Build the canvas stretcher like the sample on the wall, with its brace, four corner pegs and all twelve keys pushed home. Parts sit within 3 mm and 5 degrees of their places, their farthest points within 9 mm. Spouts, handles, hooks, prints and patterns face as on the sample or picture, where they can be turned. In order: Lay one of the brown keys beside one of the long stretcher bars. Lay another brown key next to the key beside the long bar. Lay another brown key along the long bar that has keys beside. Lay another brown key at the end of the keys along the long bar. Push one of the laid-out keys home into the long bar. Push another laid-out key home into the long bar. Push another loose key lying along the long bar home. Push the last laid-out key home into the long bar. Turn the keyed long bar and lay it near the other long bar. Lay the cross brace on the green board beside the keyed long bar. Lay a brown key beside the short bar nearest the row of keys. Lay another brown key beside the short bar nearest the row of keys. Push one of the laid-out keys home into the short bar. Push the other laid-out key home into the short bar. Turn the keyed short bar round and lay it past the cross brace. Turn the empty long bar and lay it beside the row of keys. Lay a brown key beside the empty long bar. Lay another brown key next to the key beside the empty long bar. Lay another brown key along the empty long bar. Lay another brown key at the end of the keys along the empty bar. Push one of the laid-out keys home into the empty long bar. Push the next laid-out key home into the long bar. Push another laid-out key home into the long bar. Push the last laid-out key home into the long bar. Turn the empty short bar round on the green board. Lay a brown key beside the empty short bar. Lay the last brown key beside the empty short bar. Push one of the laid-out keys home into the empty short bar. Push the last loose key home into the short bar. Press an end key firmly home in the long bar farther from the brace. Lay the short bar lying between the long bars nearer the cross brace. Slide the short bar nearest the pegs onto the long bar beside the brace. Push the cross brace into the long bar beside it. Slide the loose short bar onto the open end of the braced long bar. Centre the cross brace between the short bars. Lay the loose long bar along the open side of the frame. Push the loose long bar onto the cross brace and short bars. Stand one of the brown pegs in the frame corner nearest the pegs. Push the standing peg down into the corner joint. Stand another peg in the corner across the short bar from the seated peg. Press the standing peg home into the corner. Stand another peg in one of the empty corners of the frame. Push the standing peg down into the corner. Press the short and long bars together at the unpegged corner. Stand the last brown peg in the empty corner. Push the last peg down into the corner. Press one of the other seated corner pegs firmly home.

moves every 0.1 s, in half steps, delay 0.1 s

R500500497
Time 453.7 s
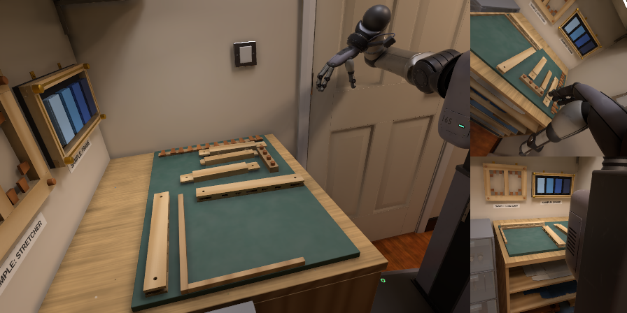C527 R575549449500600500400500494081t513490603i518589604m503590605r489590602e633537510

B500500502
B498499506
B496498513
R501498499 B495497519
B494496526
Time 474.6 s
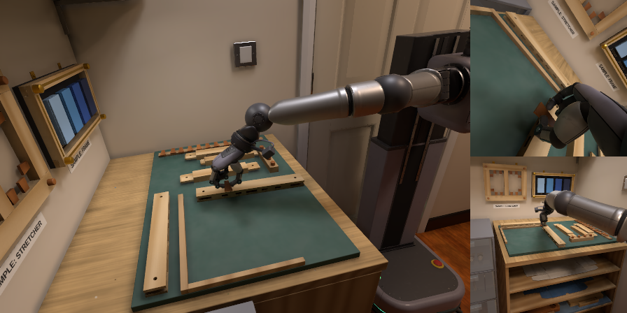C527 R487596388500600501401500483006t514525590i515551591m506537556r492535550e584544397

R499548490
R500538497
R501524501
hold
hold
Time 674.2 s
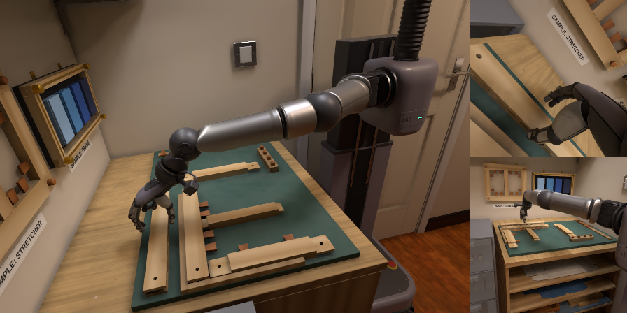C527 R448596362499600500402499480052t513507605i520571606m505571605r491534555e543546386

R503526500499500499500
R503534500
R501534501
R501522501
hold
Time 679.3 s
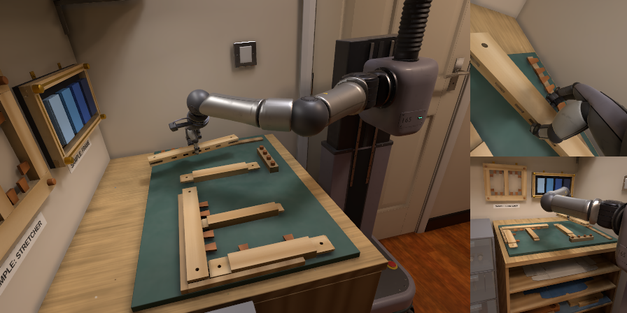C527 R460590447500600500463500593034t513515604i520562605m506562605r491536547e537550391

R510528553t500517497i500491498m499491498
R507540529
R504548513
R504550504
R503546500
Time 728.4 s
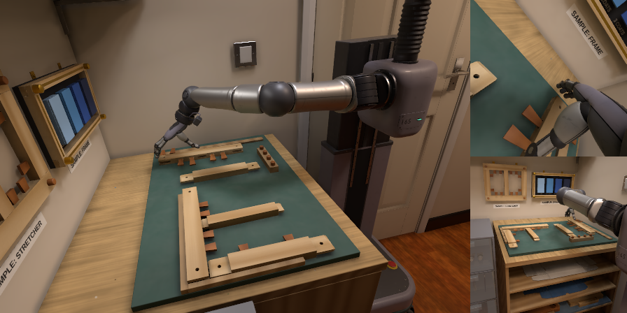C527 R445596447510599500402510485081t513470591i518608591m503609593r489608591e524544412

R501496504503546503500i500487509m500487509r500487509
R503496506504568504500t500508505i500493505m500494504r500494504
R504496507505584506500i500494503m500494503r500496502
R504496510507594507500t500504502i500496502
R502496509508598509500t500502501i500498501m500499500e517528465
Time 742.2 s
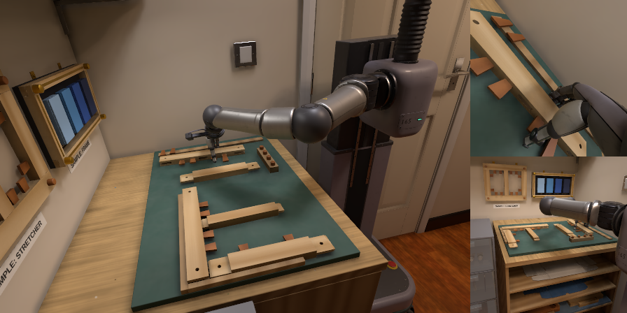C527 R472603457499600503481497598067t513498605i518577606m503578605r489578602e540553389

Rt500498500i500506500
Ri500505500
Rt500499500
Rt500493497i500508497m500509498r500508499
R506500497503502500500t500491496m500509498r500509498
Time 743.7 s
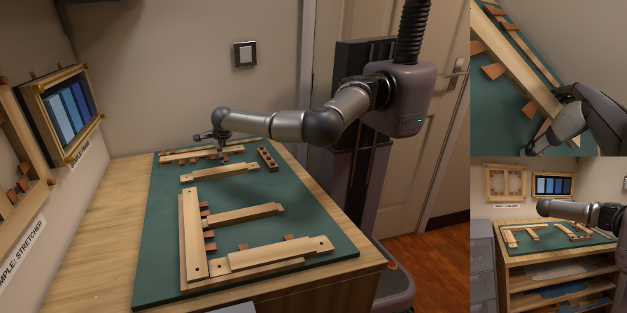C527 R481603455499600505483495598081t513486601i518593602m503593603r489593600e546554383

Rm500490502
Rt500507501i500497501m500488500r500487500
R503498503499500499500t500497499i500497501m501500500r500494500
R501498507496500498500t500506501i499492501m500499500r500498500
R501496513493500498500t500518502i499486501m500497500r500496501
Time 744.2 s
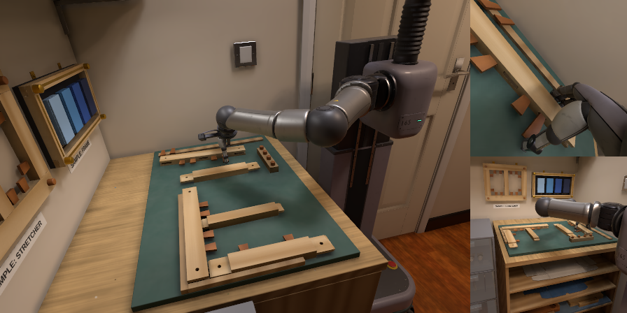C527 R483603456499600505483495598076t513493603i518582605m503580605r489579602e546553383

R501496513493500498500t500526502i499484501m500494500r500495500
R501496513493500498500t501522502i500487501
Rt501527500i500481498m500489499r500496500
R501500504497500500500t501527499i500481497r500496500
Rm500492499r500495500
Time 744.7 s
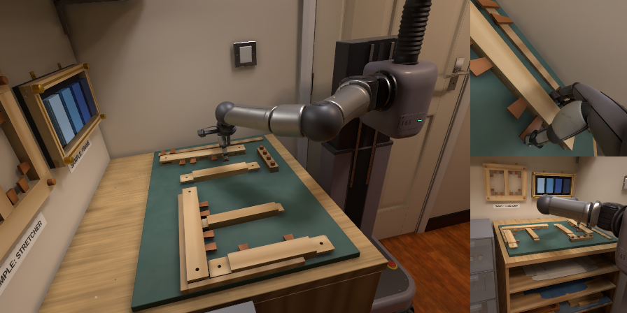C527 R483602458500600500483500599057t512503606i518572606m503573605r489574602e544551385

Rt502524497i499482497m500493499r500496500
Rt503523496i499482497m500492499r500496500
Ri499481497r500496500
Rt503524497
Rt503522498i500484498m500495500
Rt501500499i500504500m500504501r500504500
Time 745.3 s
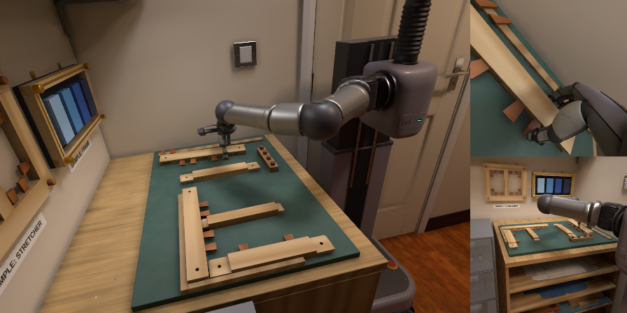C527 R483602458500600499483501599051t512506605i518569605m503570605r489570602e544551385

Ri500505501r500505500
Ri500505500m500504500r501505500
Rt501499499r500502500
Ri500499500m500499500r500499500
Rt501490500i500507500m500507500r500508500
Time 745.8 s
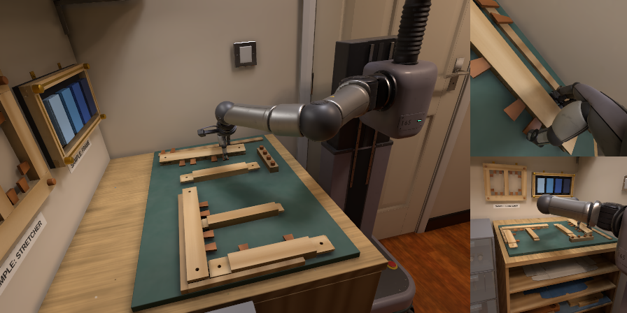C527 R483603458500600499483501599056t512506604i518575605m503574605r489575602e544551385

R501498499t501485500i500510500m500510500r500511500
R502498496t501485499
Rt500493499m500505500
Rt499501500
Rt499504501
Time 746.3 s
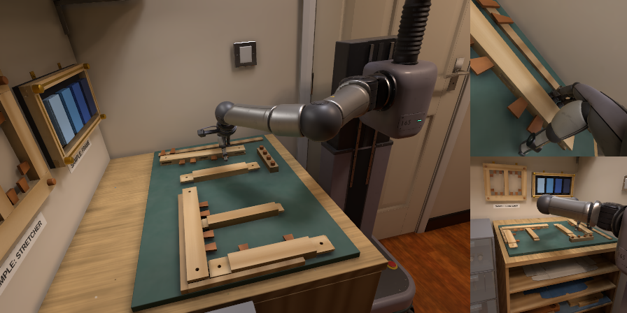C527 R483603457500600499483501599080t513493604i518585605m503585606r489585602e544551385

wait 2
R503488500
R503476500
R503468500
R503468500t500505500i500495500m500496500r500496500e501500499
R507476505507502502500t500506500
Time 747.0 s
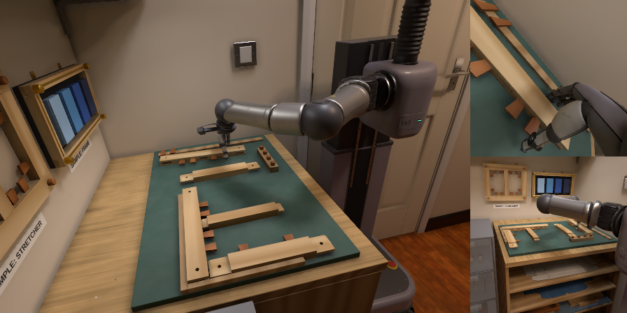C527 R483599457500600500483501599078t513494604i518584605m503585606r489585602e544550385

R512486508518502502500m500496500r500496500
R521492514529504506500t500507501i500496501
R525496515538504506500t500501500i500499500
R525502515534504505500t500499500r500499500
R518508511525502504500i500502500
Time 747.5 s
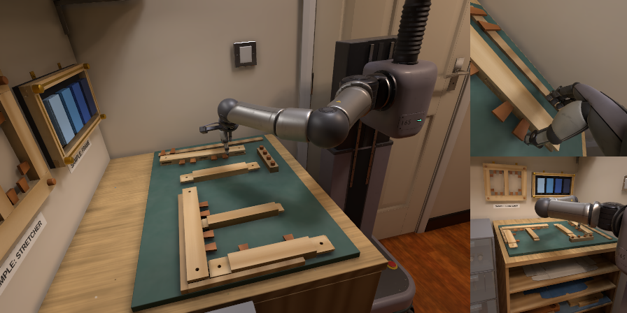C527 R486597460498599516485484598065t513501605i518578606m503580606r489581602e549557381

R511516506i500501500
R504520502
R497516500
R493508498
hold
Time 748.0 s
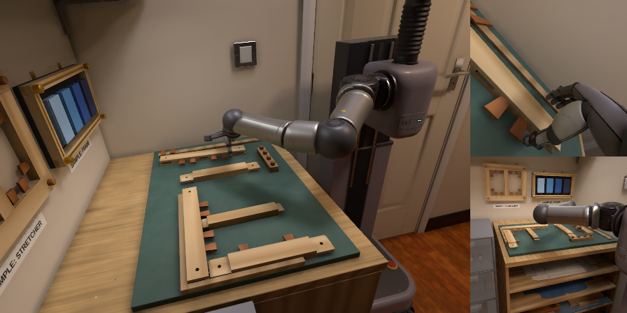C527 R487600461496597524486476596068t513499605i518579606m503580606r489580602e551561381

hold
hold
R504494499
R509490498
R510484499
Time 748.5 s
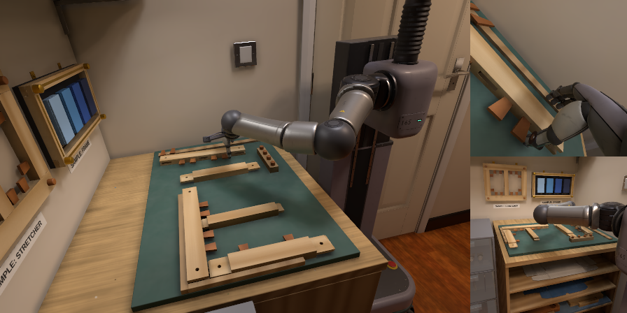C527 R486600461497597524486476596068t512499605i518579606m503580606r489580602e551561381

R507480499
R504482502
hold
hold
hold
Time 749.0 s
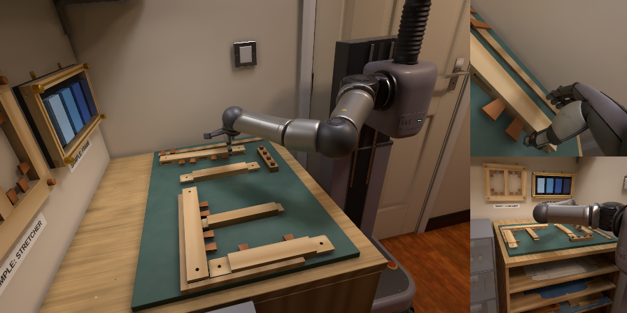C527 R487597461496597524486476596068t513499605i518579606m503580606r489580602e551560380

hold
Ri500501500
Rt500497500i500503500m500501500r500494500
Rt500494500i501506500m501504500r500472492
Rt500492499i502508499m502508500r501457473
Rt500493499i502506499m502508500r502464459
Rr501484465
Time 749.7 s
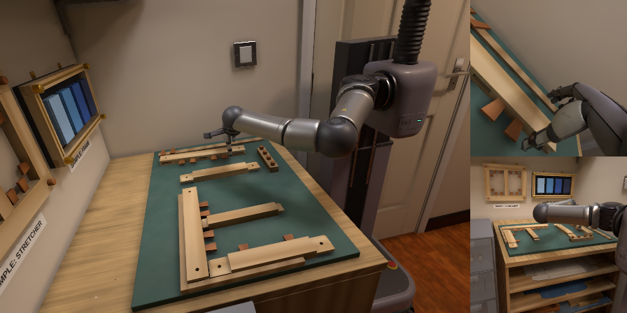C527 R487597461497597524486476596081t512492604i519587605m504586606r490542585e551560380

Rr501496480
hold
Rr501500497
R502490496r500500498
R501476489
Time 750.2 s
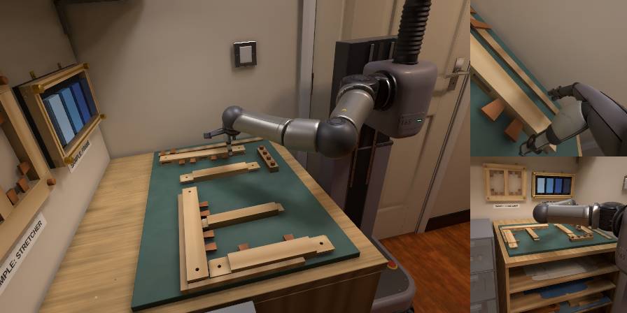C527 R487597461497597524486476596081t513490603i520589604m505589606r492534556e551560380

R499468472495500494500t500513502i500492501m500492500
R495474450485498487500t500517502i500488501m500489500
R492484429477496478500t500515501i500488500m500489500e497466500
R490494412470496473500t500505500i500491500m500489500e491462502
R491496403468494470500t500505500i500497500m500496500e491464505
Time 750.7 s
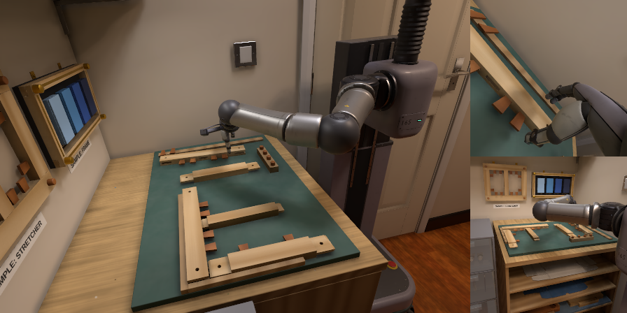C527 R486593452504599515484485598059t513505605i520576605m505578606r491534555e552555380

R490498399466494469500t500501500i500497500m500498500
R489498402468494470500t500506500i500498500m500498500
R490498412469496472500t501516498i499492500m500492499r500500498
R494504427476496479500t500503500i500497500m500497500r500501500
R497512452484498485500t500494500i500501500m500501500r500500501
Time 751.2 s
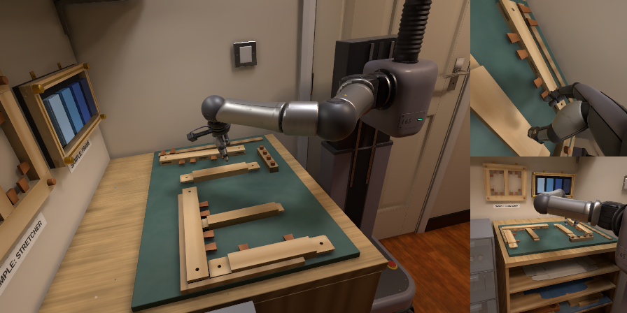C527 R484593432524597494480511597041t513516604i519569606m505569605r491534554e549547382

R500516470m500503500
R501512486
hold
hold
hold
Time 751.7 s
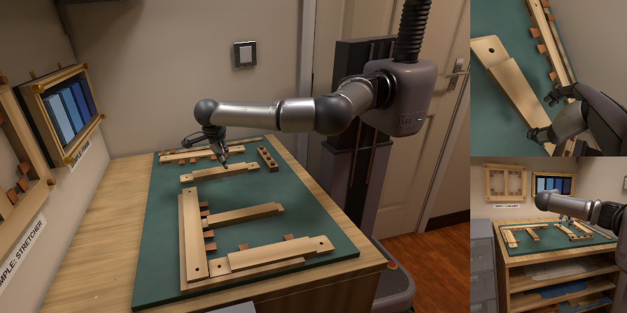C527 R484596426529595489480517596052t513507605i520571606m505572605r491534556e548547382

R501512501
R501526504
R501534504
R501534501
R501524501
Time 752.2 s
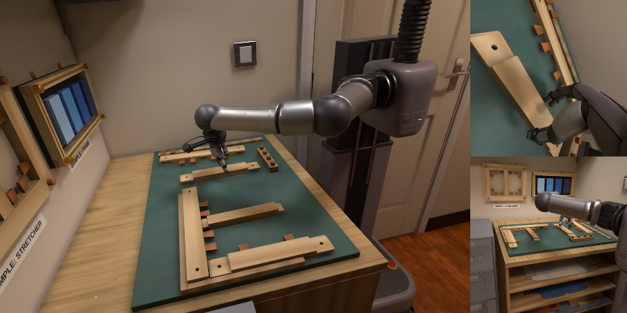C527 R484600427529595489480517596052t513507605i520571606m505572605r491534556e548548383

hold
hold
Rt500504500i500496500m500496500
Ri500495500m500495500
Rt500504500m500495500
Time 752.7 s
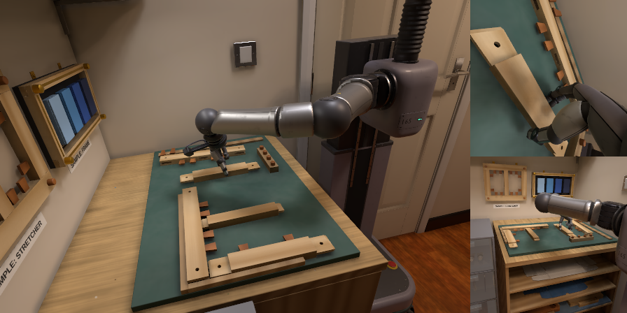C527 R484602427529595490480517596047t513509605i519569605m505569605r491534556e547548383

Rt500504500i501495500m500495500
Rt500504500i501495500m500495500
Rt500504500i500495500m500495500
Rt500504500i500495500m500495500
Rt500504499i500498499m500499499
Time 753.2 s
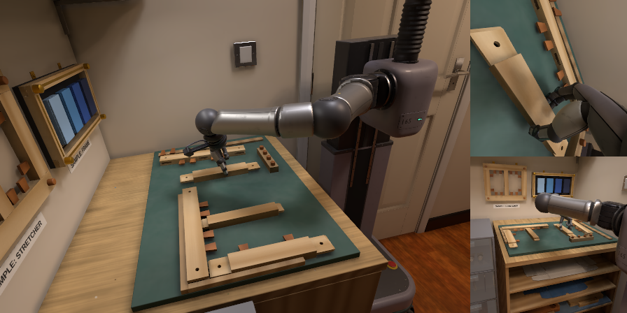C527 R484602427529595490480517596038t513512605i520563606m505563606r491534556e547549383

Rt500511498i500496499m500497499r500500498
Rt501518497i499493499m500494498
Rt501517497i499492499m500492498r500500497
Rt501518497i499490499m500491498
Rt501512498i499493499m500493499r500500498
Rr500500498
Rr500500498
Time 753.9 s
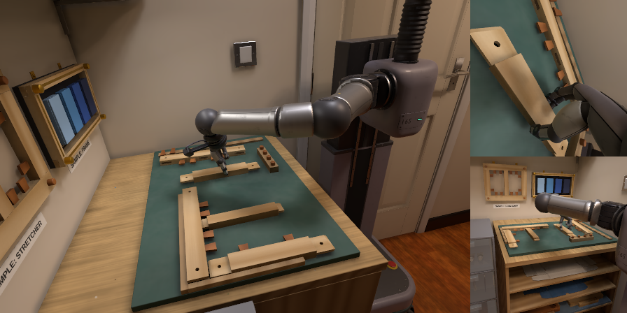C527 R484602427529595489480517596036t513514605i520563605m505562605r491534551e548548383

Rr500500498
hold
R503486500i500494499r500501498
R503464500
R499444501500492503500e506486497
R496434504497480506500r500501498e512480495
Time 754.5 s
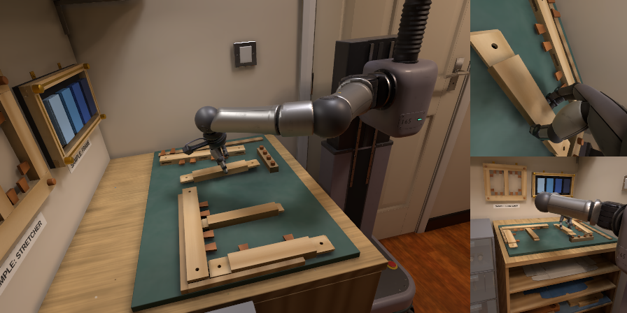C527 R484599427529595489480517596036t513514605i520563605m506562606r491535549e548548383

R494442505497464508500t501514498i499493499m499493498
R493460504495450510500t501516497r500501499
R494478503495440512500t501517496i499492498m500492497
R494488503494434514500t501518496i499491498m500491497
R496492504495432515500e532460490
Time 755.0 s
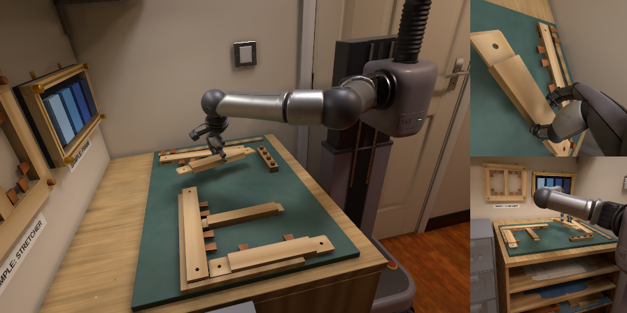C527 R482591428525597495447518583036t513514604i520563605m505562605r491536547e553541380

R494494505495430515500e527452497
R494496505495430515500e522444504
R494496505494430514500e512434516
R494496505494432514500e503426527
R493498507495432515500e497418538
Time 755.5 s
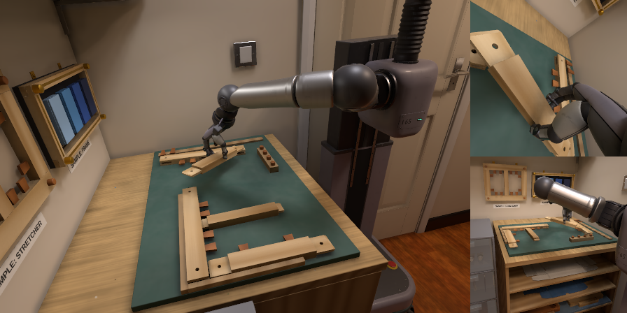C527 R480590429516599500413514547036t513514604i520563605m505562605r491536547e557529382

R493498507495430515500e488422546
R494498508495430515500e480428553
R494498508495430515500e473442554
R494498508495430515500e468458554
R493500507496430514500
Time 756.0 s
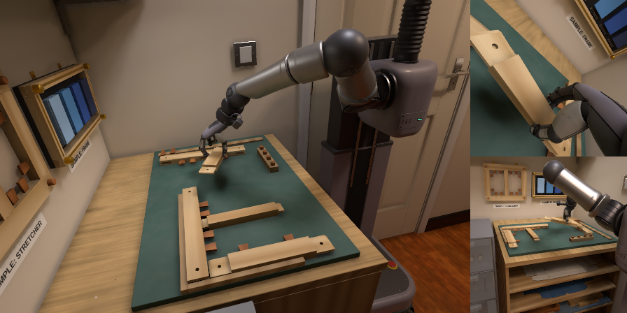C527 R478590430505600501400505500036t513514604i520563605m505562605r491536547e553515391

R493498507501430513500
R491498505507430510500
R491498505511430509500
R493498504512430508500
R493498504514430506500
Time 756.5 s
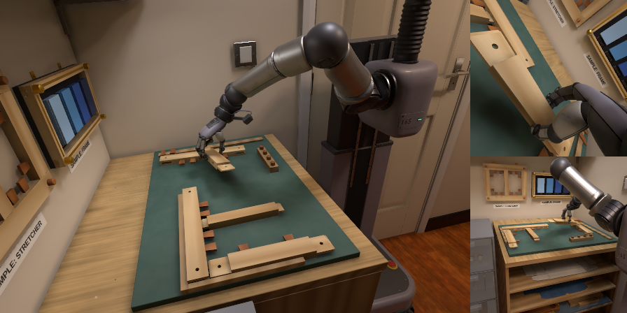C527 R475590431497600505412499453036t513514604i520563605m505562605r491536547e546514399

R493498504514430506500
R493498504514430506500
R493498504514430506500
R494498505514430506500e468520521
R494500505514430506500
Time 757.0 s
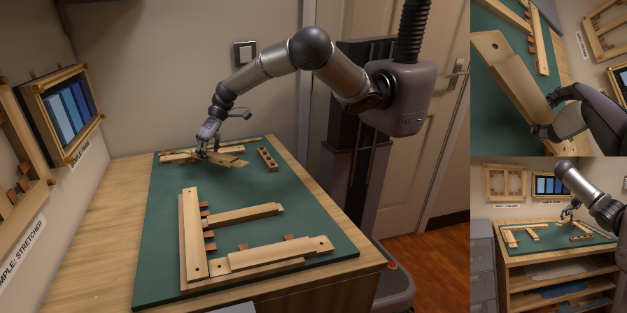C527 R473590432488599511445503417036t513514604i520563605m505562605r491536547e540516404

R494500505515432505500
R496500504514432506500
R496500504514432506500
R496502504514432506500
R496504504514432506500
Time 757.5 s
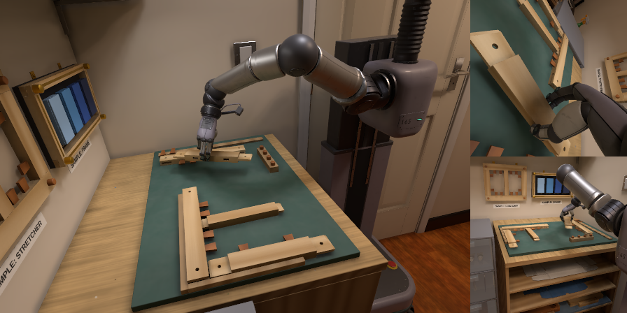C527 R471591433478597513490511401036t513514604i520563605m505562605r491536547e535519408

R496508504512440505500
R496516504508454503500
R496526504506472503500
R497540503
R500546500501494501500
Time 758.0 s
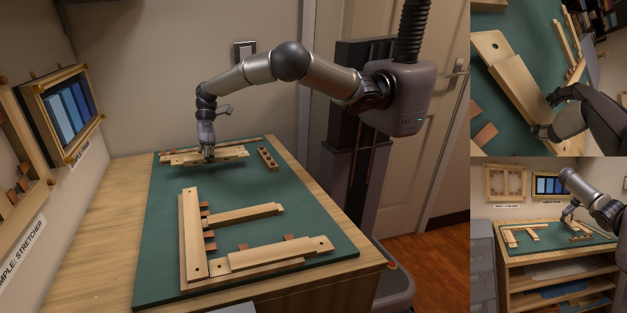C527 R470595434472595511519517403036t513514604i520563605m505562605r491536547e531523411

R501548499
R501538499
hold
hold
hold
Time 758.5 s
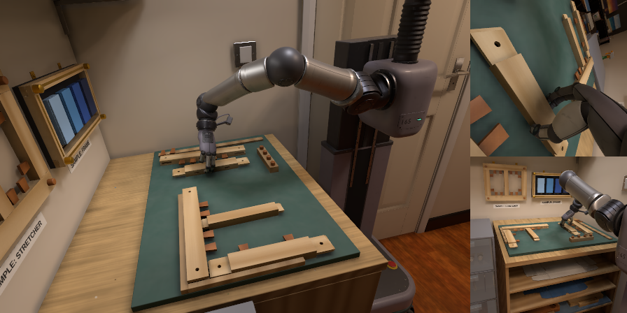C527 R470602434471595511520517404036t513514604i520563605m505562605r491536547e529525412

R503500500
hold
Rt500513498i500494499m500493498
Rt500505500i500498500m500498500
Rt500499500i500501500m500501500
Rt500498500i500502500m500502500
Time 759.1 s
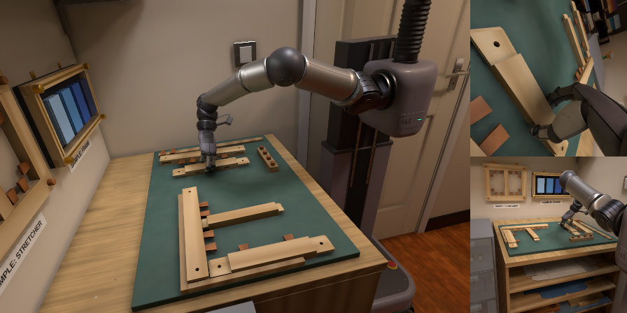C527 R470602434472595511520517404038t513513605i520563605m505563605r491536547e529525413

Rt500498500i500504500m500504500
Rt500497500i500505500m500505500
Rt500496500i500508500m500506500r500499504
Rt500497500i500508500
Ri500508500r500499505
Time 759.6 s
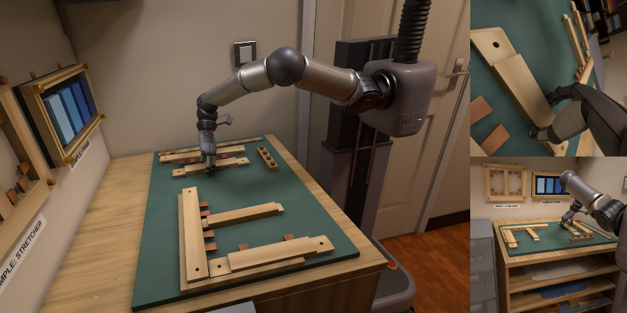C527 R470602434472595511520517404048t513508605i519568605m505570605r491535550e529525413

Ri501507500r500499504
R501498499r500499504
R503488497e502502493
R503474497
R501464499i501500500
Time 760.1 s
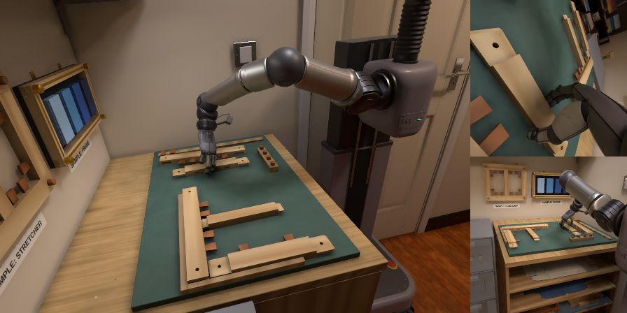C527 R470601434472595511520517404052t513508605i520574605m505570605r491534555e529525412

R501462499i500497500
R503472500i500496500
hold
hold
hold
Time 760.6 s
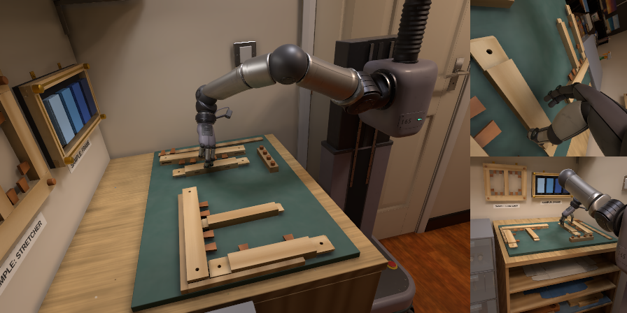C527 R470596434472595511520517404051t513507605i520571605m505570605r491534555e531524411

hold
Re497512494
Re497526484
R501500499e495538477
Re494544476
Re494548476
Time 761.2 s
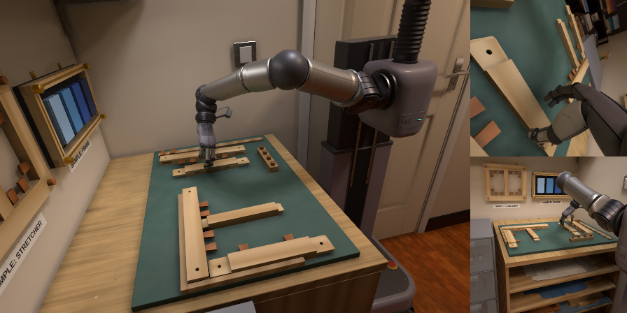C527 R470596434472595511520517404051t513507605i520571605m505570605r491534555e530527409

Re495548477
Re494550481
hold
hold
hold
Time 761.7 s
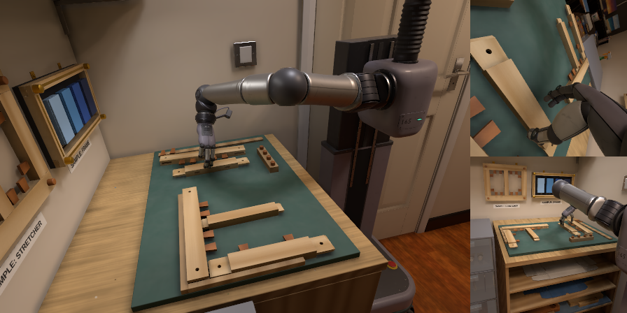C527 R470596434472595511520517404051t513507605i520571605m505570605r491534555e529536404

hold
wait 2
Rt500499500i499503501m500496499
Rt500493500i497509501m499485491
Rt500487500i494514500m499469474
Rt500484499i494514498m500472466
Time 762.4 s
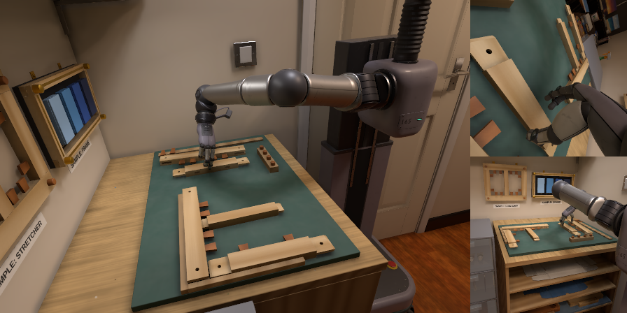C527 R470596434472595511520517404052t512504605i518578606m505559600r491534555e529536404

Rm501484469
hold
hold
Rm500500497
R501496501500502500500t500499500
R495488507499508499500
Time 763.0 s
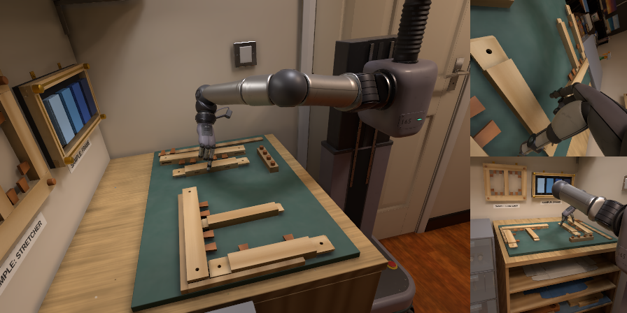C527 R470596434472595511520517404060t512490603i513589604m505536563r491534555e529536404

R487482515496520498500t500507501i499496501
R467484532492542497500t500511498i499490499
R451490550488566495500t500513494i499489495
R437494562485582495500i500487487
R431498570482592495500i501489488
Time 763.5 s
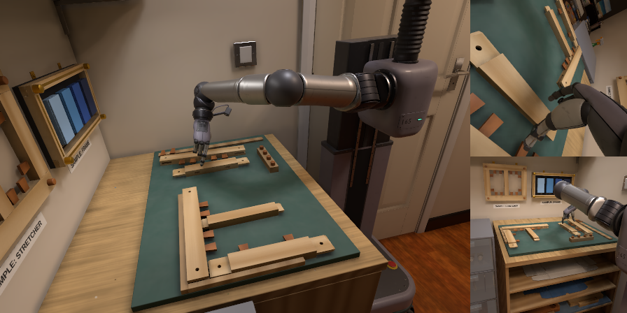C527 R464594440477596513495512401040t514504603i512576601m505537562r491534555e526538410

R430498572482594495500i501490492
R428498573482594495500t499496490i501490498
R428496573482594495500t499500488i501490500
R428498573482596495500t500509491i500495500
R428498573482596495500t501510495i501496500
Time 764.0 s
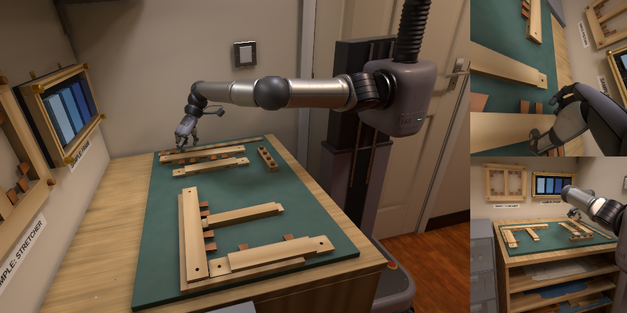C527 R451594453489599512441503419030t513506596i514561592m505537562r491534555e521543419

R430498572482594495500t501510497i500498500
R437498565482592495500t500504499
R446502554483586496500
R458510543489564497500t500502500
R469520534494540500500t501504500
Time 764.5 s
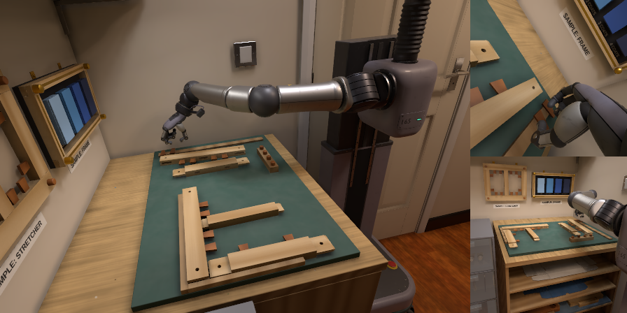C527 R437594467500600502403501477017t513518591i514557592m505537562r491534555e518551431

R482532522
R489536512t501502499i501497499
R497528503t500502500i500499500
Rt500502499i500497499
Rt500501500i500501500
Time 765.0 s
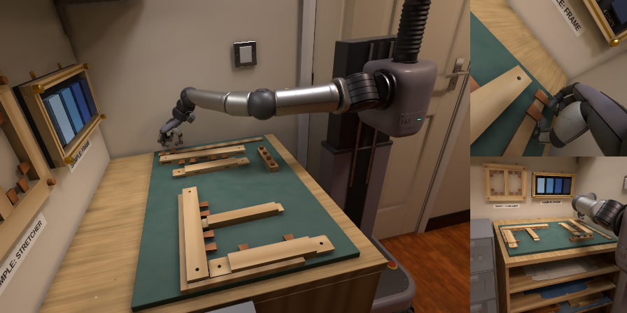C527 R433600471501600500401500489012t514522590i515555591m505536562r491534555e517554435

Ri500501500
hold
hold
Rt500499500
hold
hold
R504496499
hold
hold
R503498497
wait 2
R503508497500502500500
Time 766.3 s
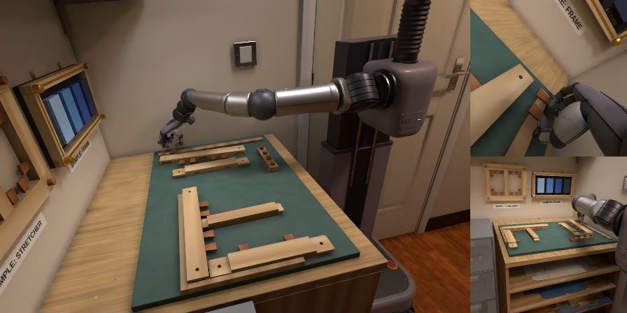C527 R433601471500600500401500488012t514522590i515556591m505536562r491534555e517554435

R502518496
R502522496
R500522497
hold
hold
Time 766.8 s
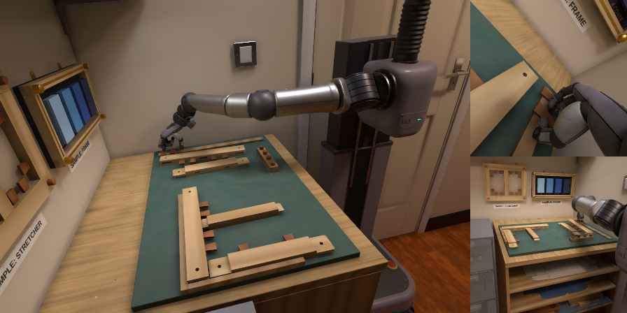C527 R433605471500600500401500489012t514522590i515556591m505536562r491534555e517555435

R504500499
Rt500504500i500496500
Ri500495500
Rt500504500
Rt500503500i500495500
